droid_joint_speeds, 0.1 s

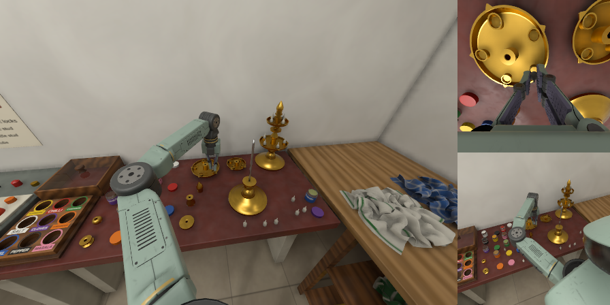R joints -20 95 86 71 87 96 -30, 824 -173 60, 0 0 -100, -37 -93 0, 11. Torso joints 600. Base. Camera 238 -32 566, 76 -29 -58, -36 -93 0

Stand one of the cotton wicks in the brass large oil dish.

[-0.01, -0.06, 0.04, 0.02, 0.04, -0.06, 0.00, 0.92, 0.000, 0.000, 0.000, 0.00]
